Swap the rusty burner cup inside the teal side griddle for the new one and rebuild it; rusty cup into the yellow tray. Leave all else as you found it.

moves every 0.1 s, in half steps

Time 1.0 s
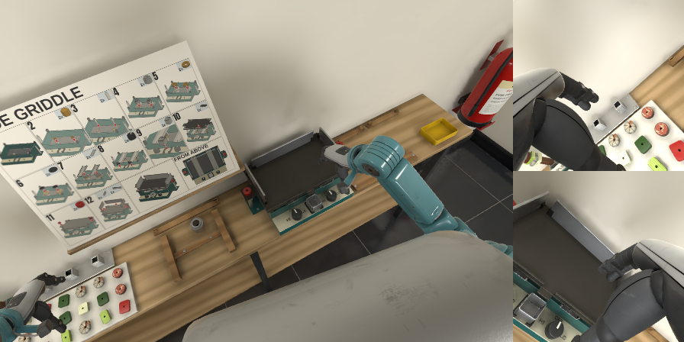C556 R535671355500600500456500590096t515488623i521606624m504606625e593668302 L362669275500600500544500410096t515512623i521394624m504394625e404657201

hold
Lm500502500
Li498500500m500519499
Li496500500m500544485
Li495500500m501555462
Lm502542456
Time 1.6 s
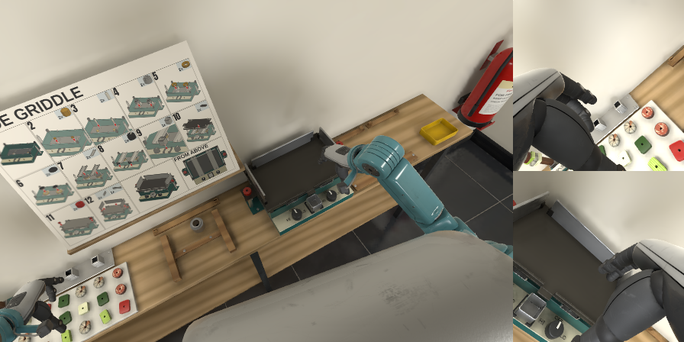C556 R535671355500600500456500590096t515488623i521606624m504606625e593668302 L362669275500600500544500410076t515512623i517395624m505447600e404657201

Li498500500m502518468
hold
Lm500501494
Lm500500496
Rm500498500
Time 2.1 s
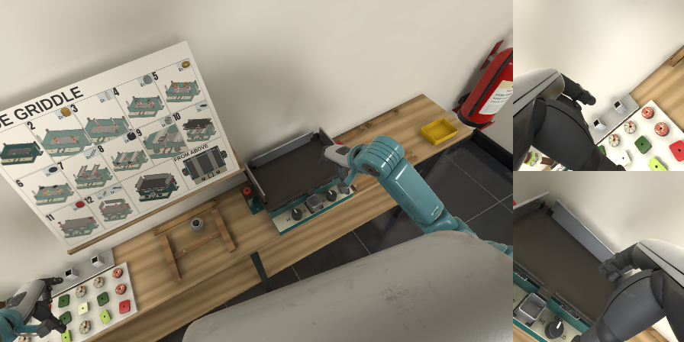C556 R535671355500600500456500590096t515488623i521606624m504606625e593668302 L362669275500600500544500410072t515512623i516395624m506456576e404657201

Ri498500500m500481499
Ri496500500m500456485
Ri495500500m501445462
Rm502458456
Ri498500500m502482468
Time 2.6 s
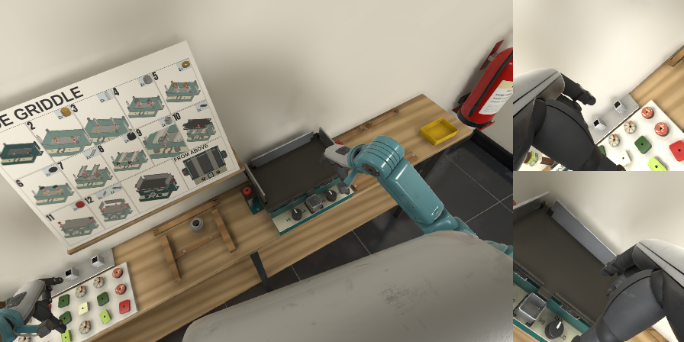C556 R535671355500600500456500590073t515488623i516605624m505548592e593668302 L362669275500600500544500410072t515512623i516395624m506456575e404657201

hold
Rm500499494
Ri499499500m500500496
R490506495500498500500t500506501i499494501 L502502501t500494501i499506501
R473516485500492500500t500511501i500489501m500500498 L508506506501500498500t500489501i499511501
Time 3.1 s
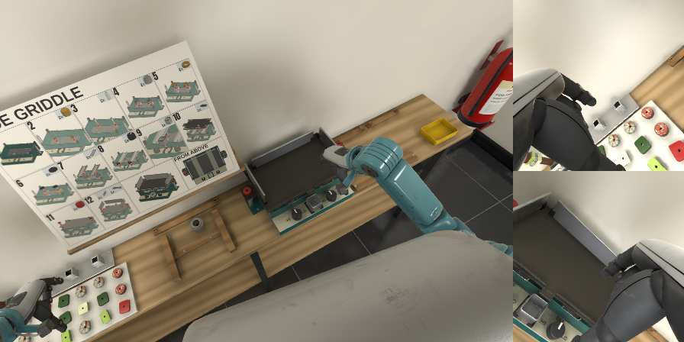C556 R534672355500600500455500589069t515489623i515603624m506544575e593668302 L362669275500600500544500410070t515511623i515396624m506456575e404657201

R452528472500488500500t500512501i500486501 L515510508503500495500t500488501i500512501
R438536464500484500500t500513500i500487500 L518512512504500493500t500487500i500512500
R425542457500480500500t500511500i500494500 L521514515504500491500t500488500i500513500
R420546454500478500500t500506500i500495500 L524516518504500491500t500487500i500513500
R418548453500478500500t500503500i500497500 L528518519505500490500t500487500i500513500
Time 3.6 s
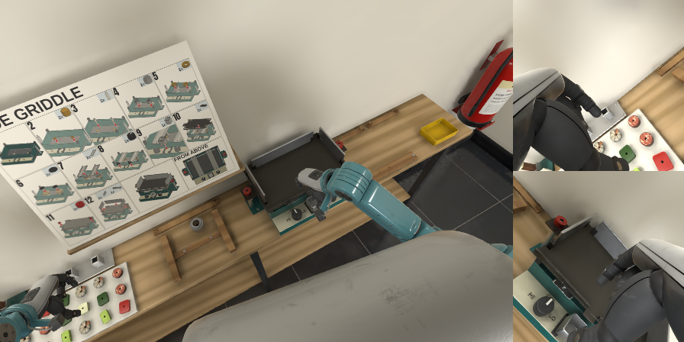C556 R515683344501600500440500580043t515507624i515586625m506544574e586672299 L368673279507600503544500410036t515489624i515419625m506456575e406660202

R418548453501478502500t500507500i500491500m500500498 L531520520507500488500t500488500i500511500
R417546457499478502500t500503500i500497500m501500500 L533524522506500486500t500491500i500505500
R414546462498478501500t500501500i500501500m500500501 L533524522506500486500t500498500i500504500
R410544470500476500500t500498500m500500501 L534524524507500488500t500498500
R406540477501476502500 L534524524507500488500t500500499
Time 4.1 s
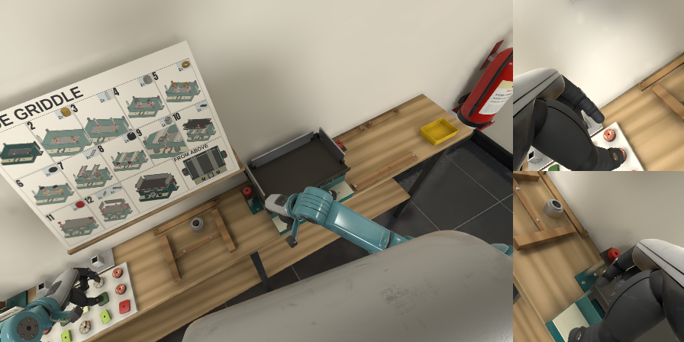C556 R492695333501600500425501566039t515510624i515584625m506544574e574676296 L377679285519598510544500410023t515480624i515428625m506456575e411665205

R405538488501476502500 L535522521507500488500t500494499i500507499m500500498
R401534495501476502500e440488530 L535524521506500486500t500499500i500501500m500500499
R399532504501478502500e445472555 L534524524506500486500t500494500i501506499m500500499
R400528514499478502500e440464559 L531522522505500488500t500501501i500497501m500500501
R402526522498478501500e427466542 L531520520505500490500
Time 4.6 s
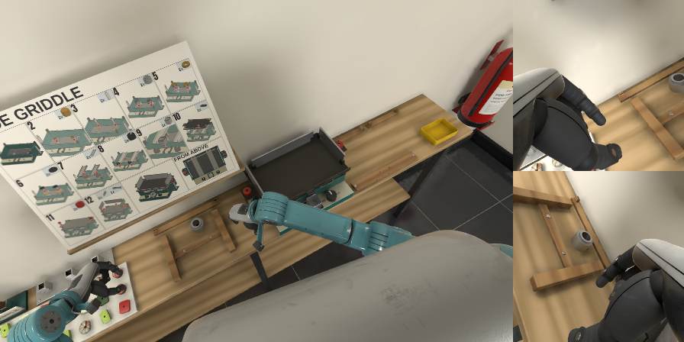C556 R466704333501600500413501549040t515509624i515584625m506544574e558672305 L387685292530594515544500410017t515476624i516431625m506456574e417669207

R401524524501478502500e416466526 L528518517505500490500
R403522524501480502500 L523516514504500491500
R409520522499480502500 L518514512504500493500
R424516518499484502500e431452522 L513510511502500493500
R446512515501488502500e450454523 L513508509503500495500
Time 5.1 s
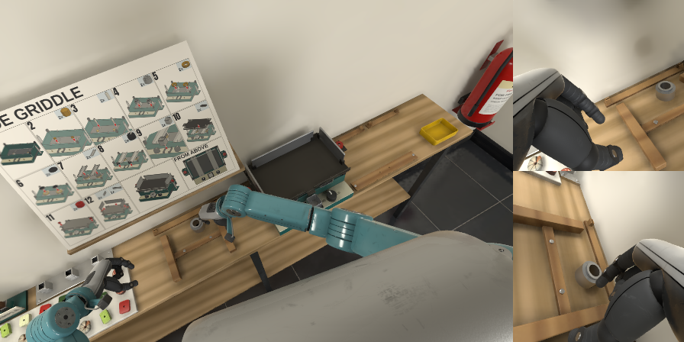C556 R443710338501600500405501533040t515509624i515584625m506544574e536661310 L392689295537591518544500410020t515478625i515429626m506456574e421672209

R470506511e471468515 L508504506
R487502506 L504502501
hold
hold
hold
Re505494511
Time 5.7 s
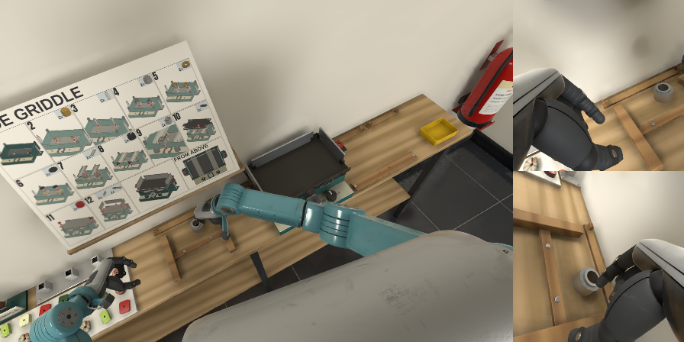C556 R440710339500600500405500531040t515509624i515584625m506544574e532656312 L393689296537591519544500410020t515478625i515429626m506456574e422672209

Re507484523
Re507474531
Re505470532
Re503468530
Re501468527
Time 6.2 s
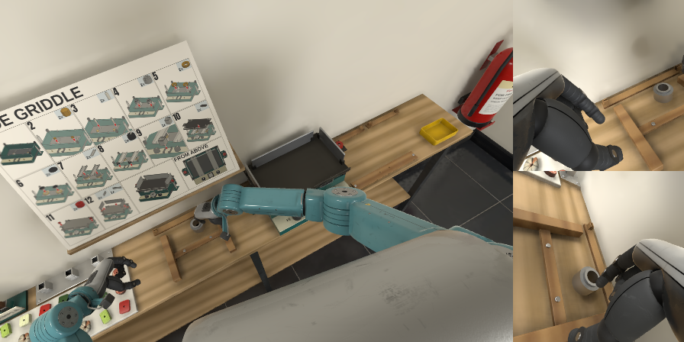C556 R440710339500600500405500531040t515509624i515584625m506544574e533650319 L393689296537591519544500410020t515478625i515429626m506456574e422672209

Re499466525
Re497472520
hold
hold
hold
hold
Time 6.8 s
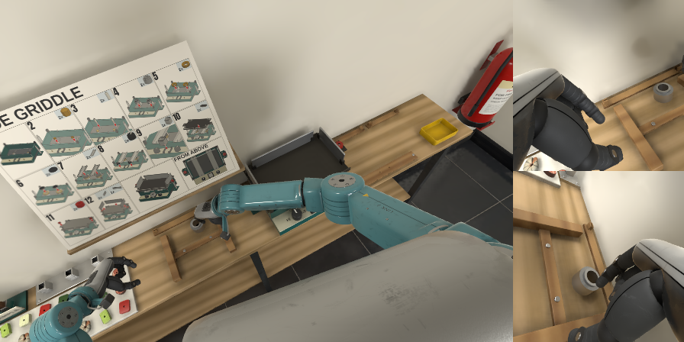C556 R440710339500600500405500531040t515509624i515584625m506544574e533645323 L393689296537591519544500410020t515478625i515429626m506456574e422672209

hold
R500498500e502504508 Le497508505
Re505508509
Re505512511 L500498500e493516506
Re505512511 Le491516507
Re506516513 Le489520505
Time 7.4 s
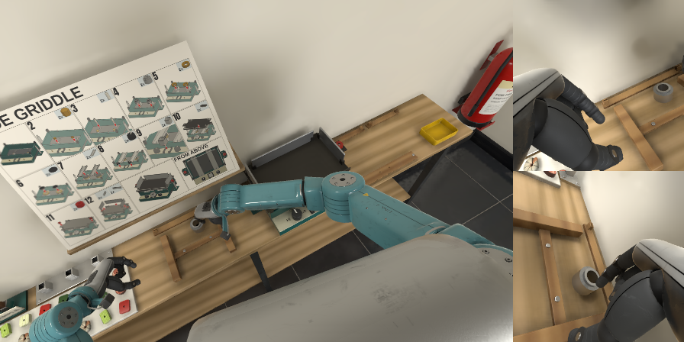C556 R440710339500600500405500531040t515509624i515584625m506544574e534647325 L393689296537591519544500410020t515478625i515429626m506456574e421676210

Re506518515 Le485522506
Re507522517 Le484526509
R500498500e505522517 Le484528511
R500498500500498500500e505524517 L500498500e482528511
R500498500e506526519 Le481528512
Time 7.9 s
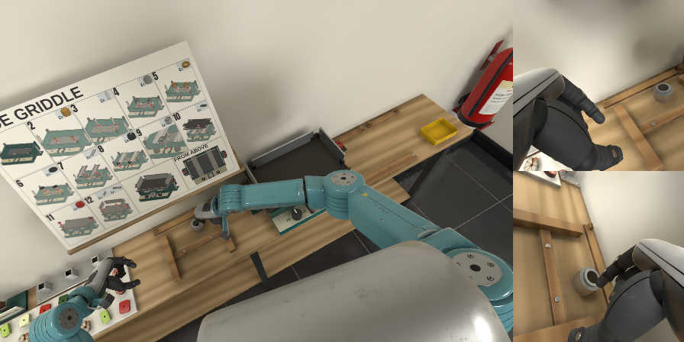C556 R440710339500600500405500531040t515509624i515584625m506544574e535653329 L393689296537591519544500410020t515478625i515429626m506456574e417683212

Re504526520 Le479530512
Re502526520 Le479530514
Re501526518 Le477530515
Re501528518 Le477530515
Re499526519 Le478528517
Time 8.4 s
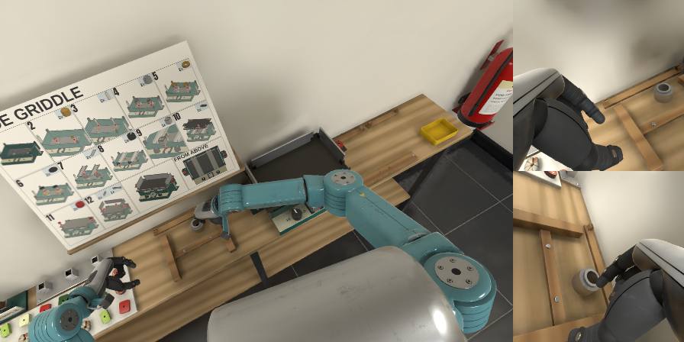C556 R440710339500600500405500531040t515509624i515584625m506544574e536660335 L393689296537591519544500410020t515478625i515428626m506456574e411691216

Re499526517 Le478528517
Re499526517 Le476526517
Re497526518 L500500500e476526517
Re497524518 Le476526517
Re497524518 Le476524519
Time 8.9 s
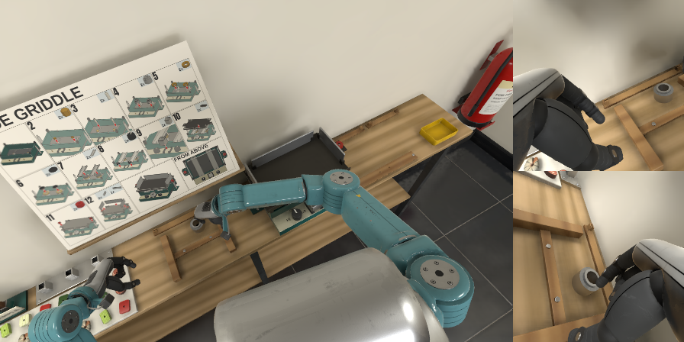C556 R440710339500600500405500531040t515509624i515584625m506544574e535667339 L393689296537591519544500410020t515478625i515428626m506456574e405698220

Re497526518 Le474522520
R500500500e495526518 Le474522520
Re495526518 L500502500e474522520
Re492524517 Le475522522
R500500500e494520514 Le478518519
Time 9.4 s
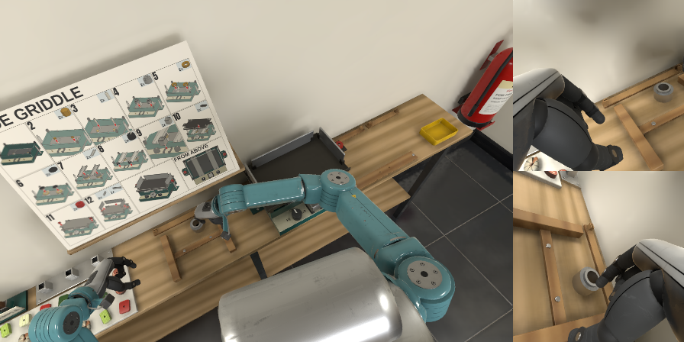C556 R440710339500600500405500531040t515509624i515584625m506544574e534674344 L393689296537591519544500410020t515478625i515428626m506456574e398704225

Re495516510 Le483512513
Re496512507 L500500500e486508510
R499502498e495510506 L500502500e490508509
Re497508505 Le493506506
R500502500
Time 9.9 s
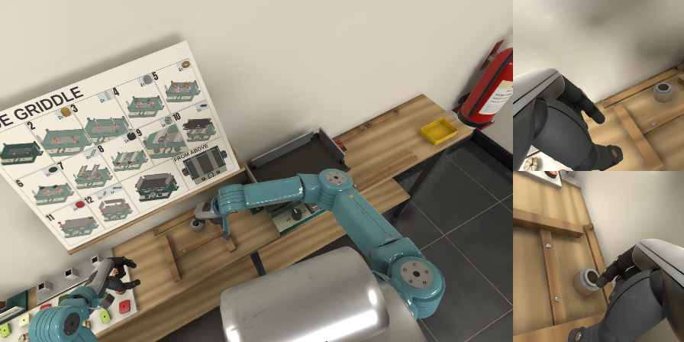C556 R440710339500600500405500531040t515509624i515584625m506544574e533677346 L393689296537591519544500410020t515478625i515428626m506456574e395707228

R500502500
hold
hold
hold
hold
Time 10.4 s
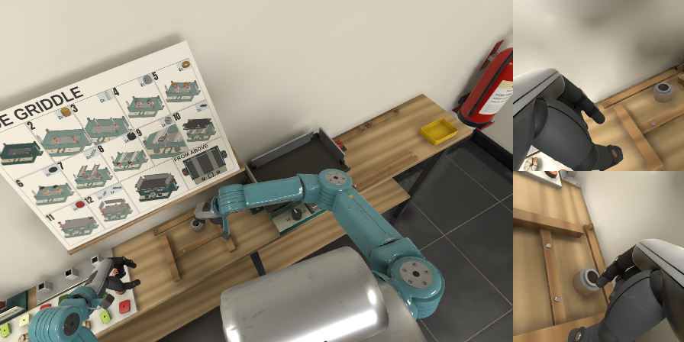C556 R440710339500600500405500531040t515509624i515584625m506544574e533677346 L393689296537591519544500410020t515478625i515428626m506456574e395707228

R482512509
R459524518
R437536526
R424544532
R426552532e434492465
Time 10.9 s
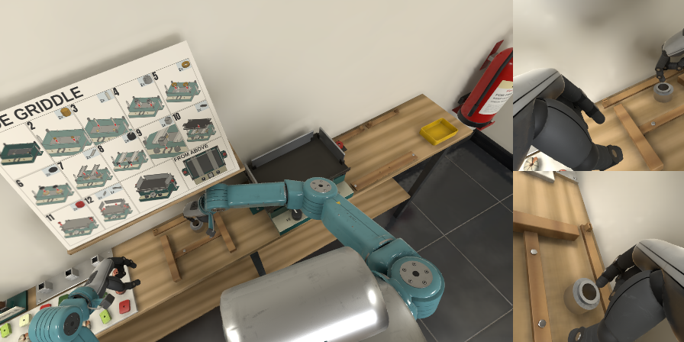C556 R426718345501600499405501530040t515509624i515584625m506544574e523678341 L393689296537591519544500410020t515478625i515428626m506456574e395707228

R439556526e441484469
R463552517e465490479
R488544508e487498491
R499526502e498500499
R500510500500502500500
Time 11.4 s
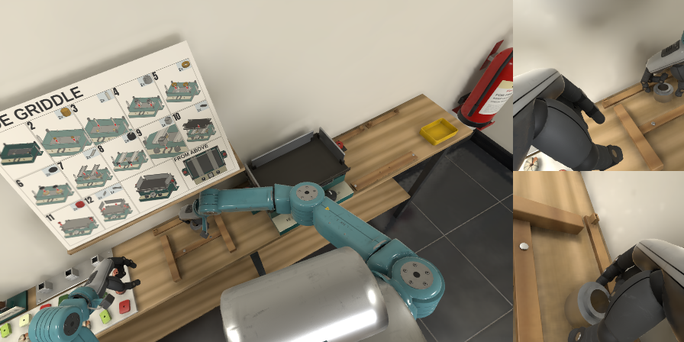C556 R419729348500600500405500530040t515509624i515584625m506544574e515676336 L393689296537591519544500410020t515478625i515428626m506456574e394707228

R500502500
R500500500500500500500
hold
Rt500503500i500497500
Rt500505500i500495500
Rt500505500i500495500
Rt500504500i500495500
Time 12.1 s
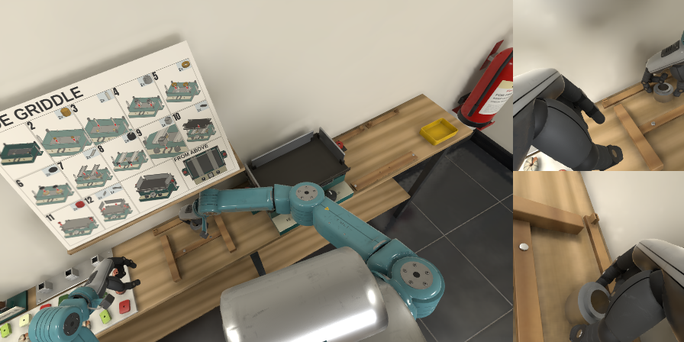C556 R419729348500600500405500531033t515513624i515579625m506544574e515676336 L393689296538591519544500410020t515478625i515428626m506456574e394707228

Rt500503500i500495500
Rt500503500i500495500
Rt500504500i500495500
Rt500501500i500499500
Rt501506499i501494499m500500499
